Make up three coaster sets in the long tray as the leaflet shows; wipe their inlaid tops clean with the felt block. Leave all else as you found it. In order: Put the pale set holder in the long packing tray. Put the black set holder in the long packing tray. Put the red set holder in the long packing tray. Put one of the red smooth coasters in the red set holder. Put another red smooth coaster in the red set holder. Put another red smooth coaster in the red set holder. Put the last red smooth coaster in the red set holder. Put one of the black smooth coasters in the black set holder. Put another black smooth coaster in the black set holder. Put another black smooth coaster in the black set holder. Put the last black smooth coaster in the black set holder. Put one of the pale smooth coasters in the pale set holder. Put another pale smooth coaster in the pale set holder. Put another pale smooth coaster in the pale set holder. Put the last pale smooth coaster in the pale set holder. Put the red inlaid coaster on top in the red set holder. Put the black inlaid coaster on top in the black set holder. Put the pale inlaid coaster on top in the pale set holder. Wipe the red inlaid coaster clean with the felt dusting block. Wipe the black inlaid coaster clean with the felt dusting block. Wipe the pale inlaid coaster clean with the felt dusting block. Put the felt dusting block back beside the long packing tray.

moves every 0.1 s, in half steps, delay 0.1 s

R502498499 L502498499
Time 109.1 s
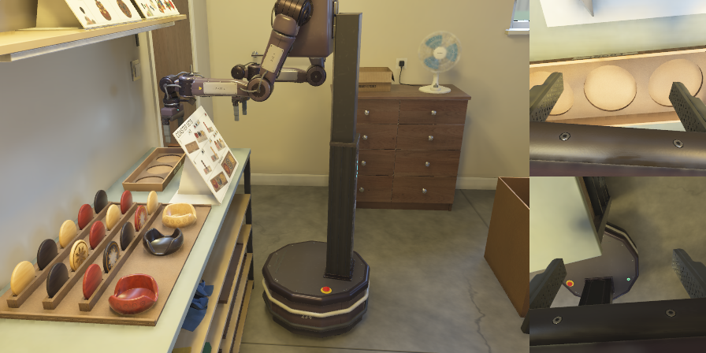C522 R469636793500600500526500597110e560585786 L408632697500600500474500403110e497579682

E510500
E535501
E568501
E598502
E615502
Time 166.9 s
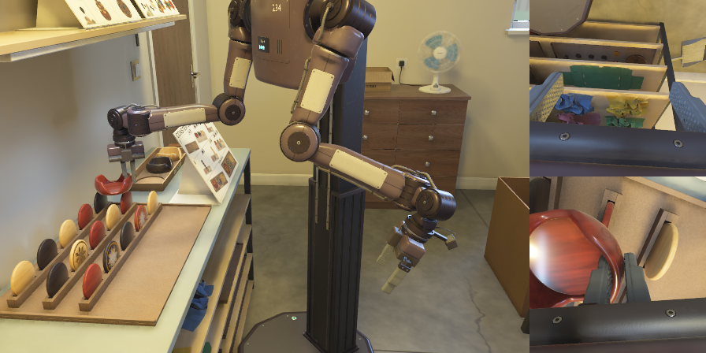C522 R389639598500600500596500528013e472583615 L572657483455589506488500401110e524580513

R499500543500538500500
R497498542501538502500
R497498542501538502500
R498500541500538500500
R499500543500538500500
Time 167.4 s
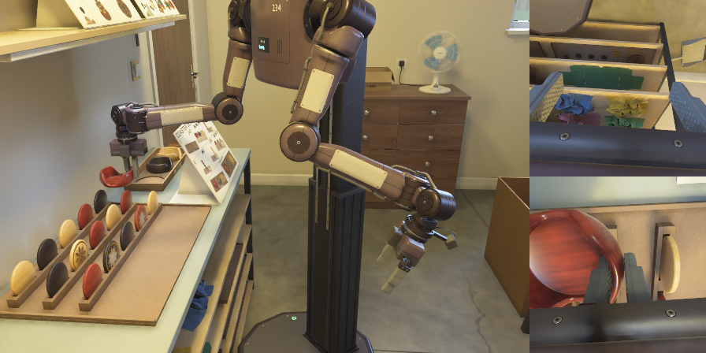C522 R388640609500600500600500492013e471583617 L572657483455589506488500401110e524580513

R497500544501536502500
R497502542501538502500
R498502541500538500500
R498504541500538500500
R497506542501538502500
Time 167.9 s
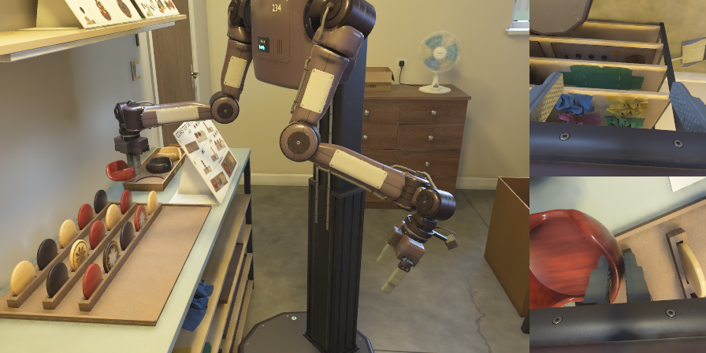C522 R387641621500600500590500456013e468582617 L572657483455589506488500401110e524580513

R498506541501538502500
R499506543500536500500
R499508543500538500500
R497508542501538502500
R498508541501538502500
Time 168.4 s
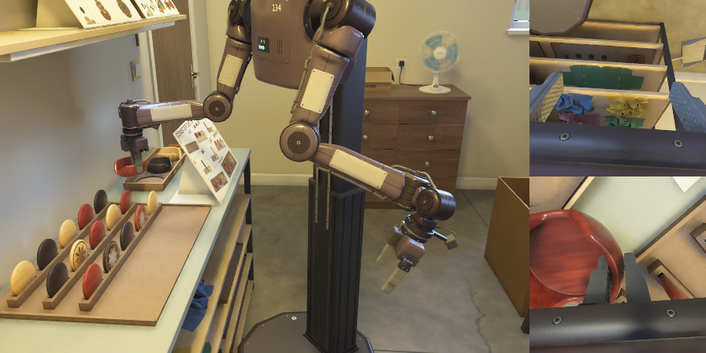C522 R386644633500600500568500427013e464581615 L572657483455589506488500401110e524580513

R498506541500538500500
R498504541500538500500
R499506543503538501500
R499506543503538501500
R498504541500538500500
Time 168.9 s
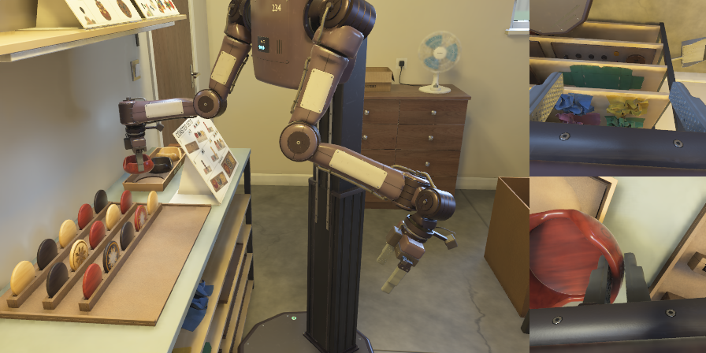C522 R385647645500600500533500406013e457577613 L572657483455589506488500401110e524580513

R498504541500538500500
R498504541501536502500
R497504539501534502500
R498504537502532499500
R499502525502524499500
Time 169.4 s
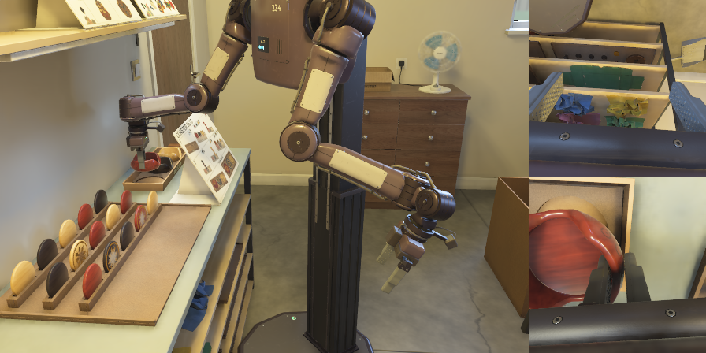C522 R383648655500600500502500400013e451574614 L572657483455589506488500401110e524580513

R501500515501514502500
R502498508501506502500
hold
hold
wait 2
R505496497
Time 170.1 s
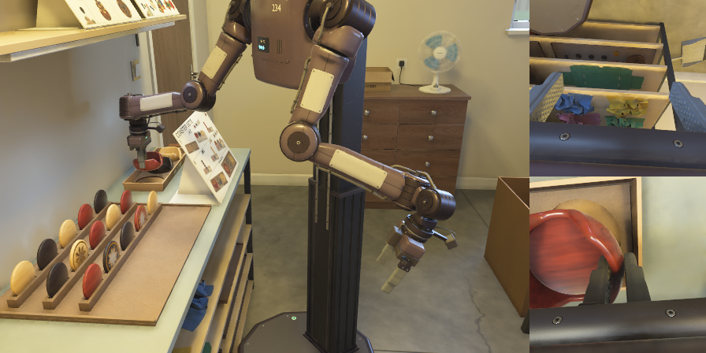C522 R383649658500600500493500400013e448573615 L572657483455589506488500401110e524580513

hold
hold
hold
R500512500500502500500
R497528499500504500500
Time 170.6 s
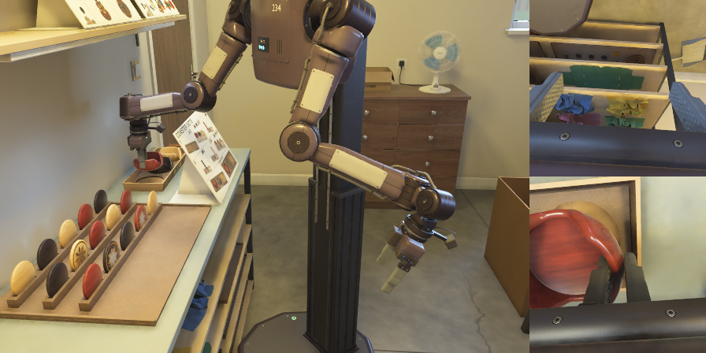C522 R383649658500600500493500400013e449573615 L572657483455589506488500401110e524580513

R498550501502504499500
R501564502
R502554499501502502500
R502536499
R502520499
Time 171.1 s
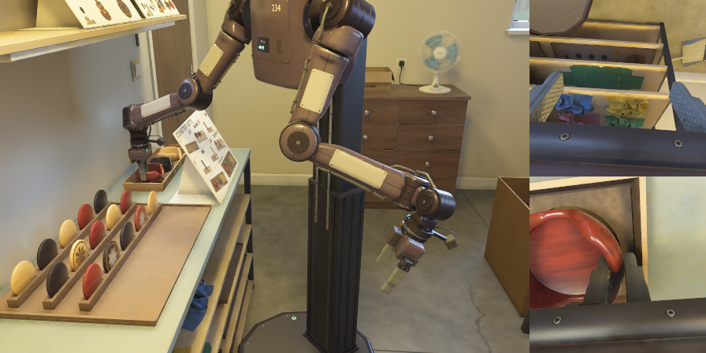C522 R383663658501600500490500400013e446571616 L572657483455589506488500401110e524580513

R502510499500500500510
R502502499500500500507
hold
hold
hold
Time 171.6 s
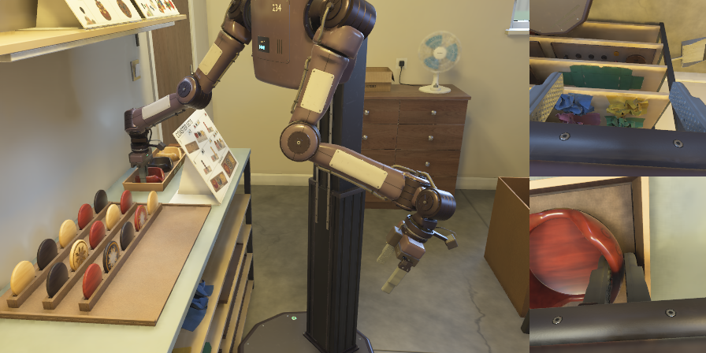C522 R383666658500600500490500401015e445570617 L572657483455589506488500401110e524580513

hold
hold
hold
R503484501
R502466499
R504448496504492500500e519512484
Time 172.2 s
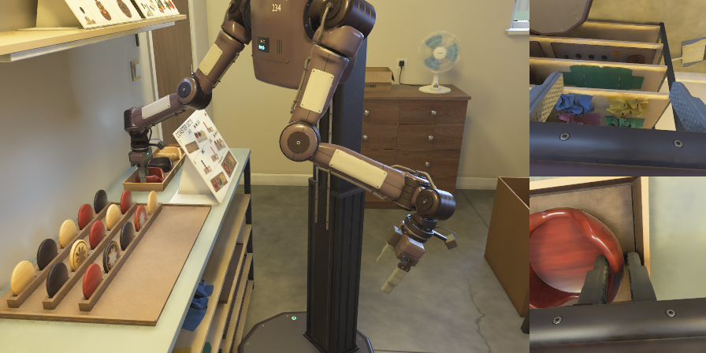C522 R383664658500600500490500400020e445570616 L572657483455589506488500401110e524580513

R506438490506482499540e526518485
R508450480508474498540e527518486
R508470476512468496540
R511486477513464495540
R509492478512464496540
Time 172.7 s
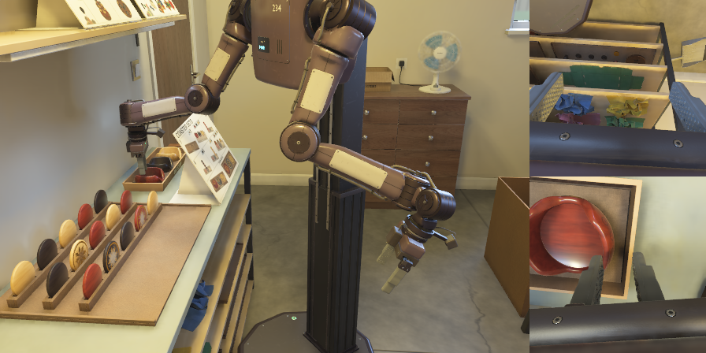C522 R384652654501600509512508401037e452575612 L572657483455589506488500401110e524580513

R507494479512464496540
R508494476513464498540
R509494478514464497529
R508494476513464495500
R506494477512464496500
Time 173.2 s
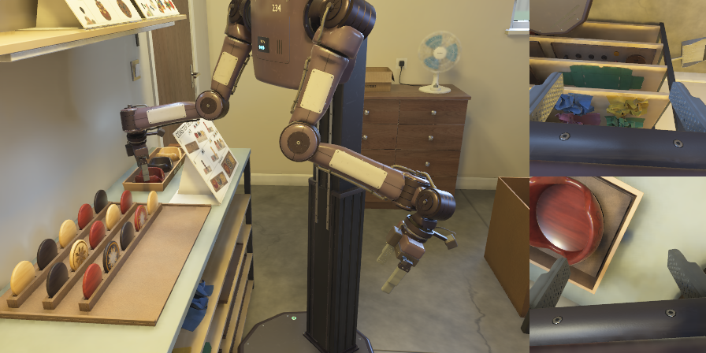C522 R386651647499598521546519413102e460579610 L572657483455589506488500401110e524580513

R506494477513464498500
R507494479513464498500e532512506
R507494479513466498500
R506494477512466496500
R505494475512464496500
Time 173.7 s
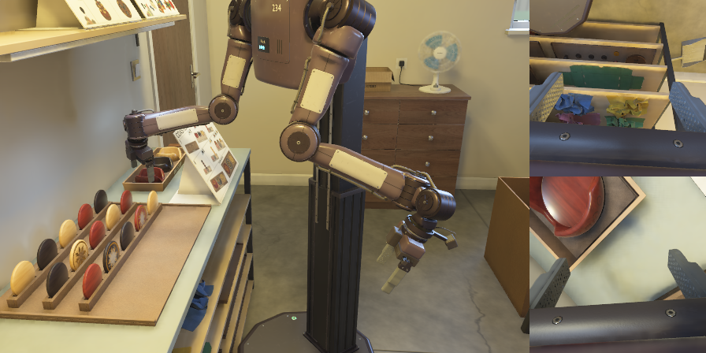C522 R387649641492595531572527436102e469582611 L572657483455589506488500401110e524580513

R506494477513464498500
R506494477514464497500
R504492478514464497500
R503492476512464496500
R505494475512464496500
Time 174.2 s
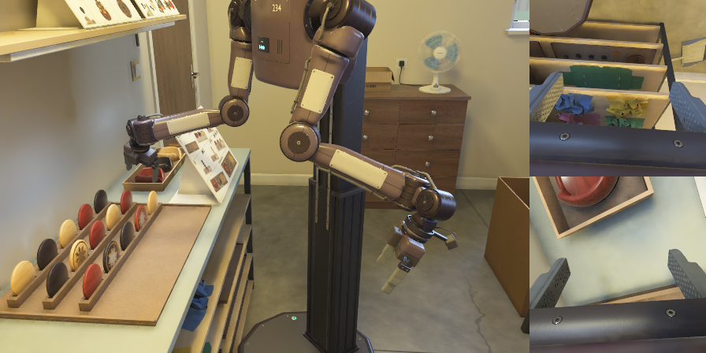C522 R388648634483591539590531469102e476584612 L572657483455589506488500401110e524580513

R505494475513466498500e523504520
R505494475513466498500
R503494476512464496500
R503494476512464496500
R503494476513464498500
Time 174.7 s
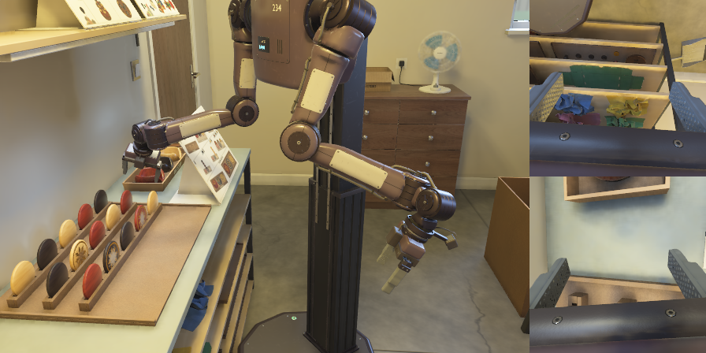C522 R389646627471586541596529505102e483585617 L572657483455589506488500401110e524580513

R505494475513464498500
R504492473513464498500
R504492473512464496500
R503494476513464495500
R503494476513464498500
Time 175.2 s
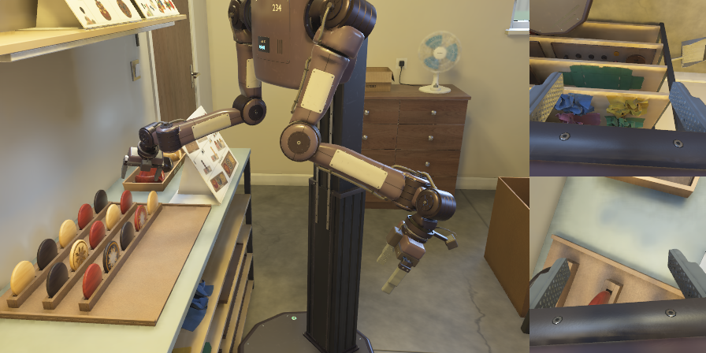C522 R390645619460582540588524541102e489585622 L572657483455589506488500401110e524580513

R504494473513464498500
R504494473512464496500e507498528
R504494473512466496500e504496530
R504494473513464498500
R504496473513464498500
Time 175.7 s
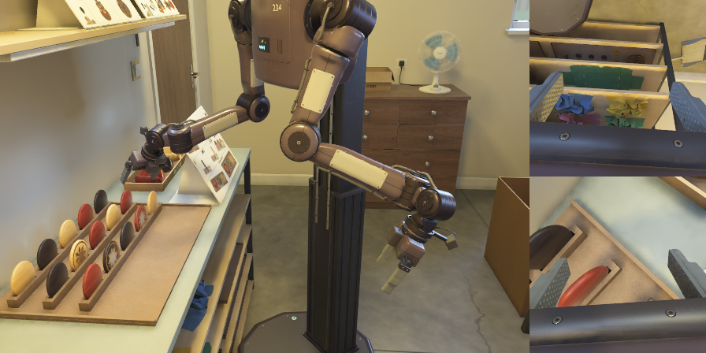C522 R391643611449579534569515571102e491585629 L572657483455589506488500401110e524580513

R505494470513464498500
R506494472512464496500
R504494473512466496500
R504496478512470496500
R504496485508478498500
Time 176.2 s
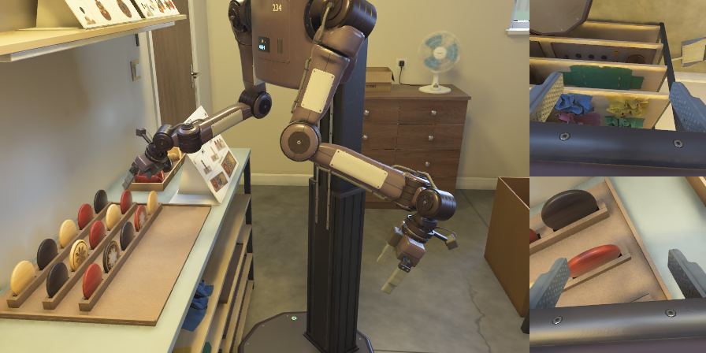C522 R392642603441577525542503591102e493583636 L572657483455589506488500401110e524580513

R504496489504486500500
hold
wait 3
R501500502
R499500503
hold
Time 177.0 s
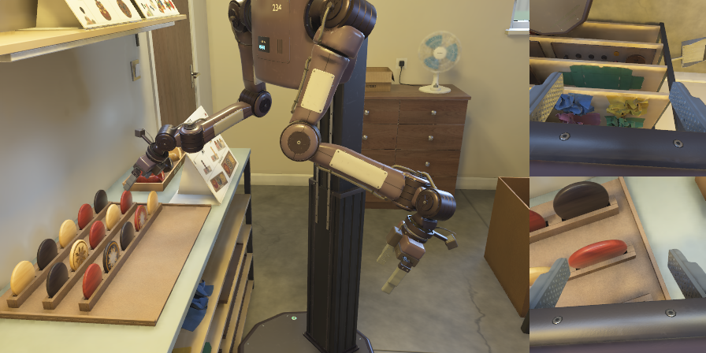C522 R392642601439577522534500594102e493583638 L572657483455589506488500401110e524580513

hold
hold
B497497505
B489489518
B479478536
B471468551
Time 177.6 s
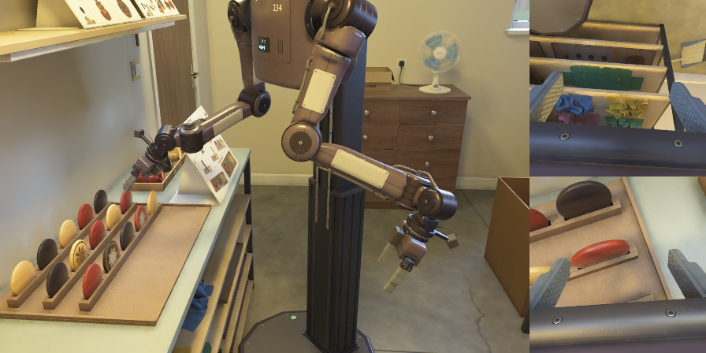C522 R392642600439577521532499595102e492583640 L574657485455589505490501400110e526580515

B466463558
B466464557
R498502501 B471469549
B481478535
B492490517
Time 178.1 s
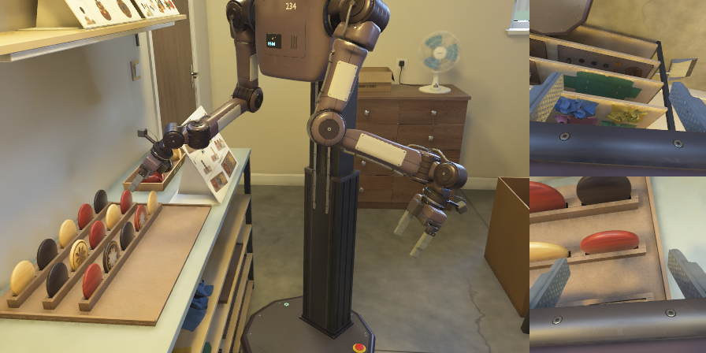C522 R395641598436576507512501599102e484583655 L596656522454589495510500401110e543580540

hold
hold
hold
hold
hold
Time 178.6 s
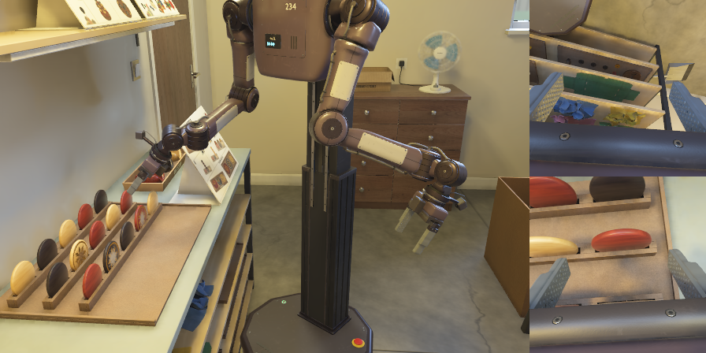C522 R394642594436577506509500600102e482583656 L598657525455589494513501401110e544580543

hold
hold
hold
hold
R496510501
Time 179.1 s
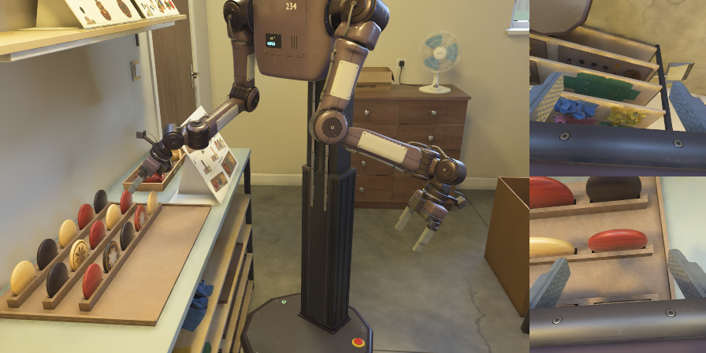C522 R394642596436577506509500600102e483583656 L598657526455589494513500401110e544580543

R489524504
R475546505
R464564504
R464562504
R470548502
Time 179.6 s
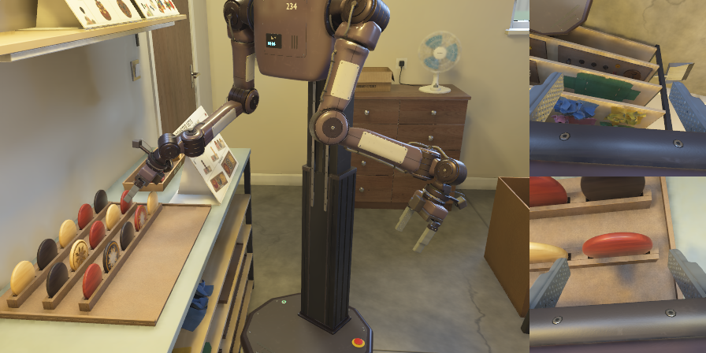C522 R389652596436576506509500600102e481584652 L598657526455589494513500401110e545580543

R480530502
R491514504500500500460
R497504503500500500460
R498502502500500500460
hold
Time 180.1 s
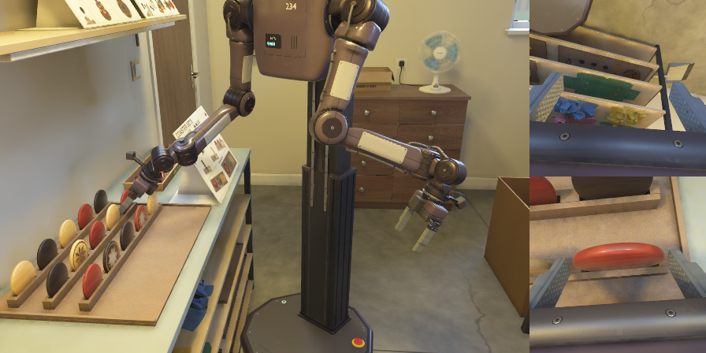C522 R384660596436577506509500600102e479584648 L598657526455589494513500401110e545580543

R500500500500500500460
R500498502500498500490
R502498502500498500490
R500498502500500500490
hold
